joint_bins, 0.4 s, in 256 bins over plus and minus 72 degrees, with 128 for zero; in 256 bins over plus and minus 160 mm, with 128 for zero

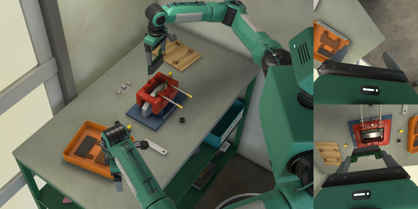R joints 68 76 -54 104 88 -105 60, 513 -500 267, 0 0 -100, 57 82 0, 95. L joints 81 18 -77 81 80 -98 61, 653 46 202, 0 0 -100, 0 100 0, 110. Torso joints 674. Base. Camera 545 810 1415, -2 -67 -74, -100 3 0

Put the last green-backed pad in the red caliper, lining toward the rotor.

124 122 126 132 124 132 140 198 128 128 128 128 128 128 128 255 128 128 128 128
